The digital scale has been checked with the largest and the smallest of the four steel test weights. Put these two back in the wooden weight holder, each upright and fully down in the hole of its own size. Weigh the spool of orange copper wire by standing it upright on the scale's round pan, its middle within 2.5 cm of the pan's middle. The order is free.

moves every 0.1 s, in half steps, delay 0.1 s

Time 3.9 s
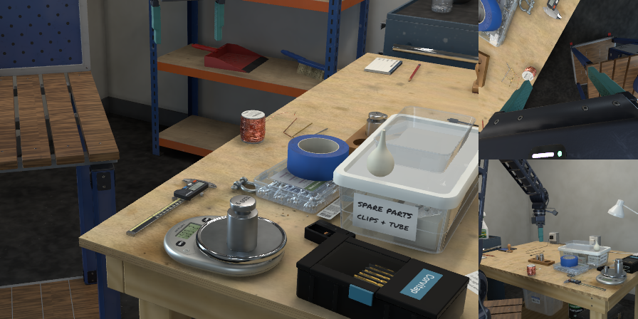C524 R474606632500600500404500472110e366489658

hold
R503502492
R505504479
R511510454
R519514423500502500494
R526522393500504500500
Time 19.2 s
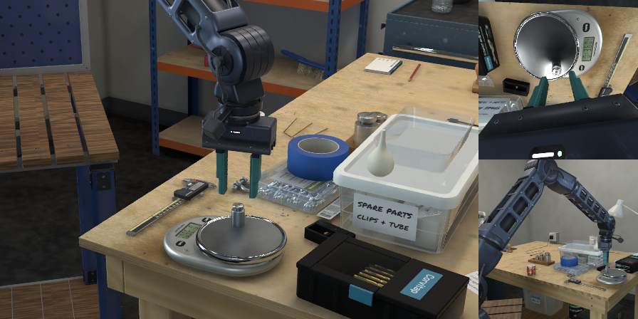C524 R500646543500600500403500524040e418525615

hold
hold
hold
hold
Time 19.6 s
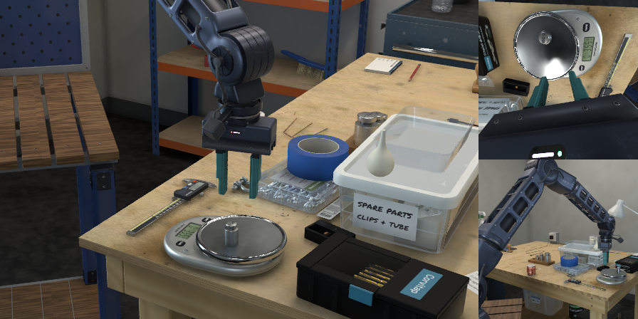C524 R500646543500600500403500524040e418525615

R499504492
R497508483
R495516469
R495524459
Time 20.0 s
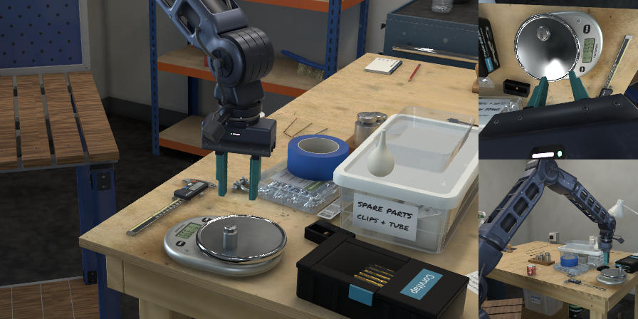C524 R500647541500600500403500525040e418526613

R495532459
R496538468
R497536480
R500532490
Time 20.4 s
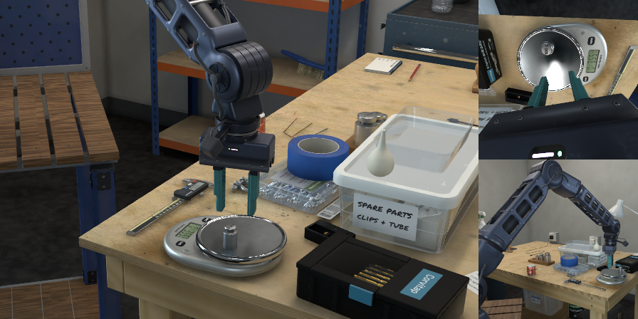C524 R499652536500600500403500525040e420530609

R501520496
hold
hold
hold
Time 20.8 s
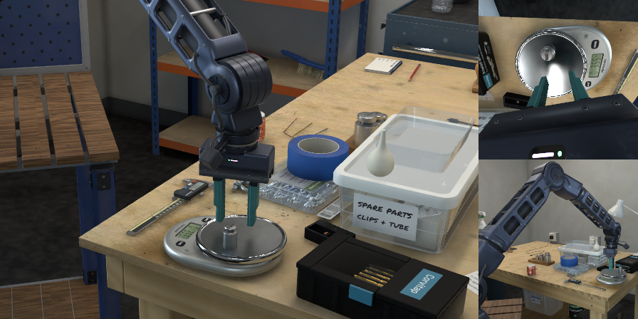C524 R499655535500600500403500525040e421531608

hold
R498500493
R496500482
R492500467
R491500454
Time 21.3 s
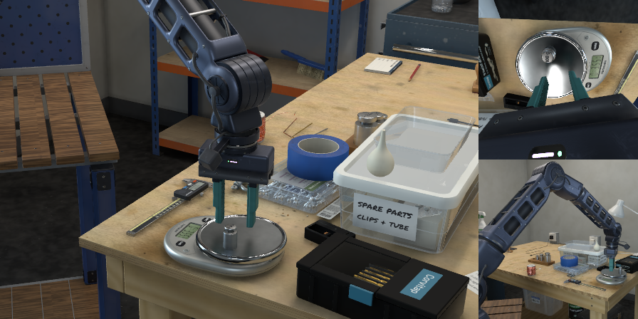C524 R499655534500600500403500525040e421531607

R491500449
R492500447
R495500456
R496500468
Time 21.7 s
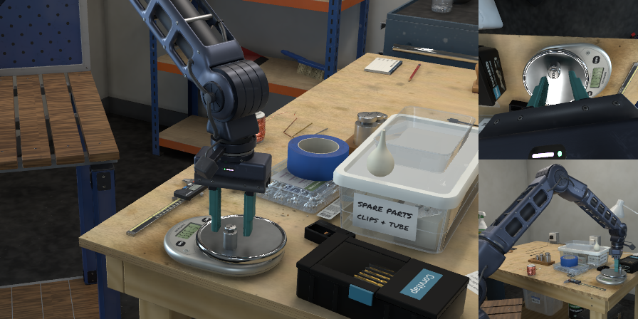C524 R498655526500600500403500524040e421534603

R495502479
hold
R499500494
hold
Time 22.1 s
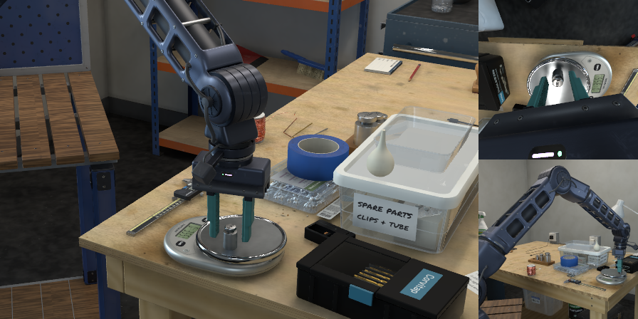C524 R497655523500600500403500525040e421535602

hold
R500498500500500500460
hold
hold
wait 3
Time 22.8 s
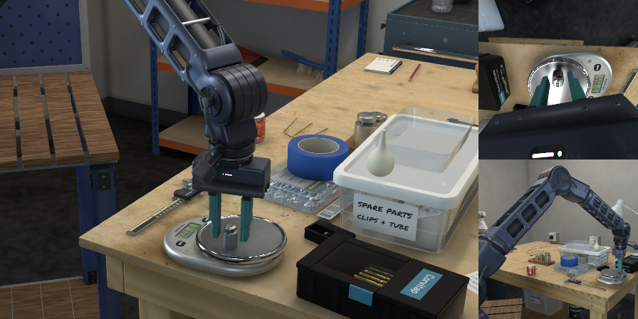C524 R497655523500600500403500525021e421535602

hold
hold
R500494500
R500482500
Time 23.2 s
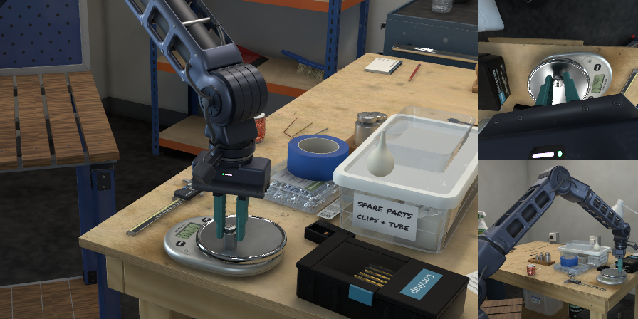C524 R497655523500600500403500525021e421535602

R500458503
R501430508
R504416528
R508416558
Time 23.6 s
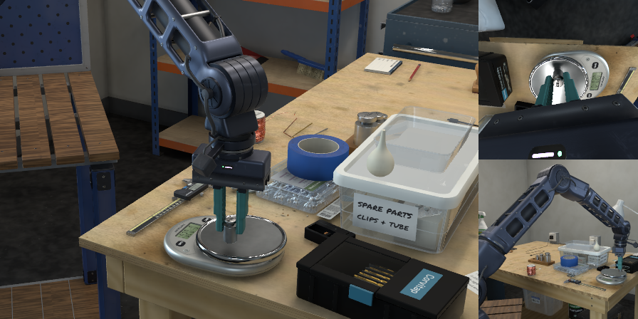C524 R497649524500600500403500525021e419532604

R512432593e485442571
R515454622
R516474641
R517488649
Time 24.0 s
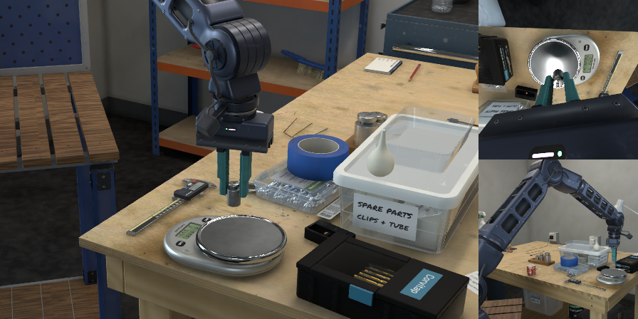C524 R499639537500600500403500524021e416523615

R518496655500502500500
R519498657
R519498657500504500500
R519500657
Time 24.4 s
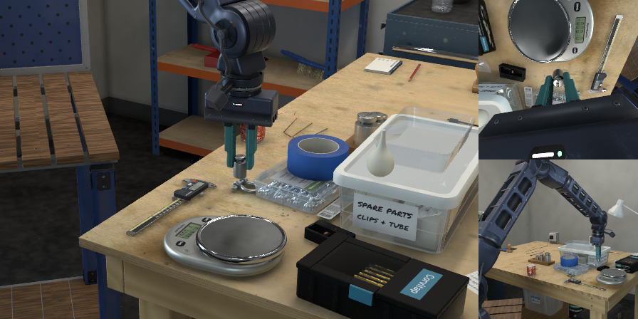C524 R501638560500600500403500525021e414516627

R517500656
R517500656502502501500
R521498654
R526498655502504501500
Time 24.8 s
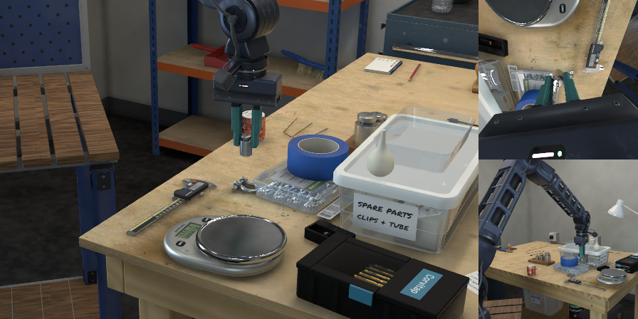C524 R504639583500600500404500527021e413512638

R535498652
R547500649
R562498642500502500500
R577498635500502500500
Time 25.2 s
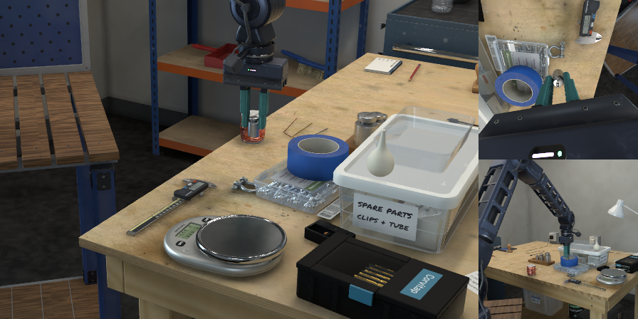C524 R509638606500600500404500528021e413510648

R589498629
R597500621500502500500
R607500615
R614500608501504498500
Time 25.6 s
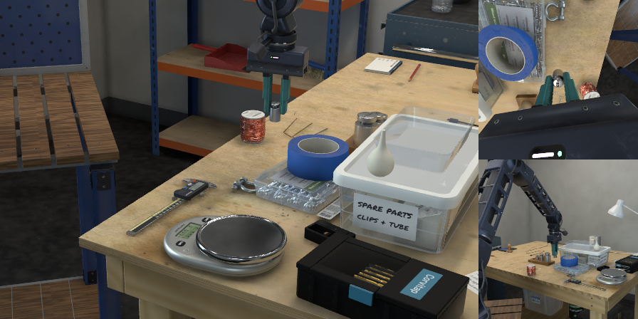C524 R521638625499600500404499529021e420514655

R619500605
R624500598
R625500596500502500500
R626500592500502500500
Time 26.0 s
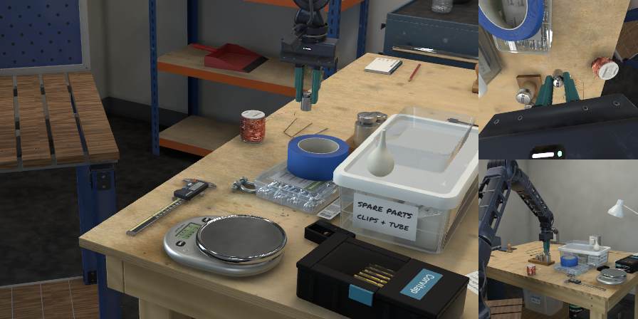C524 R539638641500600500405499530021e431523661

R626500592
R626500592500504497500
R628500593
R628500593
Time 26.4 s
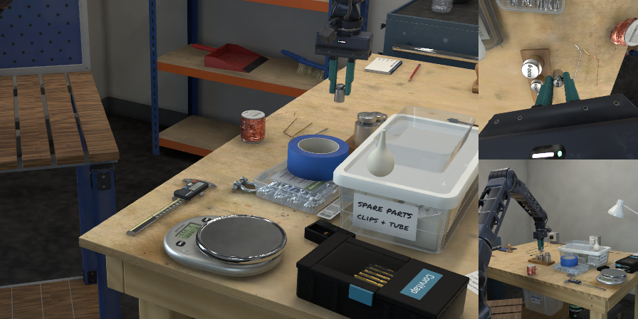C524 R557638655499600500405499532021e443537667

R624506591
R618514586500500500500
R602530574
R574548554
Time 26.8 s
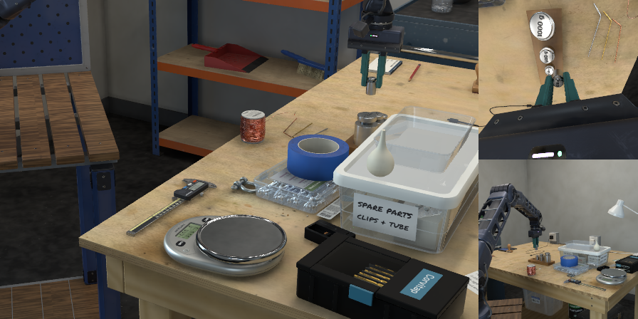C524 R576639669500600500405500532021e455556672

R545556533
R523552517
R510538507
hold
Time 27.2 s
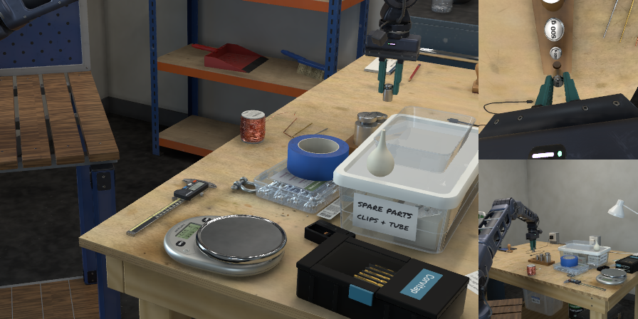C524 R583647674500600500405500532021e460566674

R502510501
hold
hold
hold
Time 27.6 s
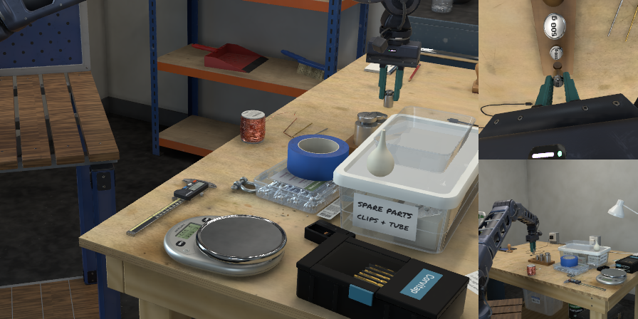C524 R584649674500600500405500532021e461567674

R500500500
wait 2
R500508503494500501500
R500518503489500505500
R499534502480500507500
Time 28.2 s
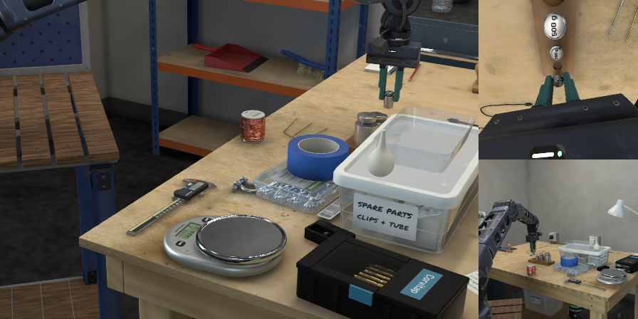C524 R584650675499600498405500532021e461568675

R498544499473500510500
R498546496476500509500
R500544497484500505500
R500538497
